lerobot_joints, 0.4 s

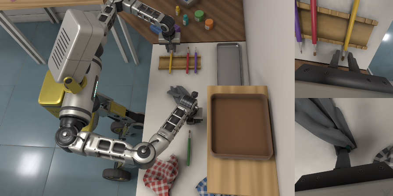R joints 83 12 -95 72 84 -80 -28, 504 -21 15, 3 1 -100, 100 -1 3, 0. L joints 87 79 -97 107 86 -80 -63, 383 395 39, 0 1 -100, -100 3 0, 26. Torso joints 332. Base. Camera 549 -502 1222, -20 44 -88, 98 10 -17
{"right_j1.pos": 82.9, "right_j2.pos": 11.7, "right_j3.pos": -95.3, "right_j4.pos": 72.3, "right_j5.pos": 83.9, "right_j6.pos": -80.2, "right_j7.pos": -27.8, "right_grip.pos": 0, "left_j1.pos": 86.7, "left_j2.pos": 79.4, "left_j3.pos": -97.4, "left_j4.pos": 107.5, "left_j5.pos": 85.9, "left_j6.pos": -80.1, "left_j7.pos": -63.1, "left_grip.pos": 24, "t1.pos": 331.6, "forward.pos": 0.0, "left.pos": 0.0, "turn_left.pos": 0.0}

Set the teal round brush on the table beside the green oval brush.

{"right_j1.pos": 82.7, "right_j2.pos": 11.6, "right_j3.pos": -95.5, "right_j4.pos": 72.1, "right_j5.pos": 83.7, "right_j6.pos": -80.1, "right_j7.pos": -27.9, "right_grip.pos": 2, "left_j1.pos": 88.9, "left_j2.pos": 77.8, "left_j3.pos": -94.9, "left_j4.pos": 109.2, "left_j5.pos": 87.5, "left_j6.pos": -84.6, "left_j7.pos": -60.1, "left_grip.pos": 24, "t1.pos": 331.4, "forward.pos": 0.0, "left.pos": 0.0, "turn_left.pos": 0.0}
